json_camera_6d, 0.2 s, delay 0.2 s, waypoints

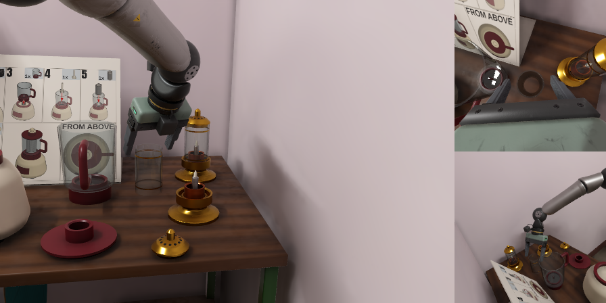R -165 -13 894, -35 66 66, 82 -12 56, 84. Camera 1106, 5 -96 -29
{"arm": {"position": [-0.165, -0.013, 0.894], "rotation": [-0.449, -0.742, 0.499, 0.820, -0.121, 0.559], "gripper": 0.084}}

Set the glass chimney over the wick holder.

{"arm": {"position": [-0.167, 0.008, 0.901], "rotation": [-0.442, -0.745, 0.499, 0.824, -0.117, 0.555], "gripper": 0.084}}
